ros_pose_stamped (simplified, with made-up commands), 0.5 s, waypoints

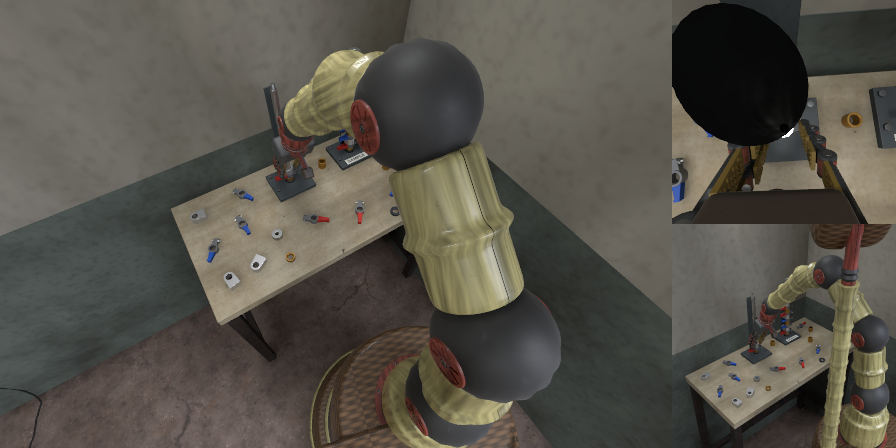R 681 150 799, 41 12 -91, 27 -96 0, 40. Base. Camera 44 176 1502, 51 -13 -85, -25 -97 0
pose: {position: {x: 0.6812, y: 0.1495, z: 0.7991}, orientation: {x: -0.968, y: -0.131, z: -0.214, w: 0.031}}
gripper: {position: 0.0399}
base: {forward: 0.0000, left: 0.0000, turn_left: 0.000}

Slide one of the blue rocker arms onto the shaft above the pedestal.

pose: {position: {x: 0.6213, y: 0.1810, z: 0.8346}, orientation: {x: -0.960, y: -0.198, z: -0.192, w: 0.041}}
gripper: {position: 0.0792}
base: {forward: 0.0001, left: -0.0001, turn_left: 0.000}
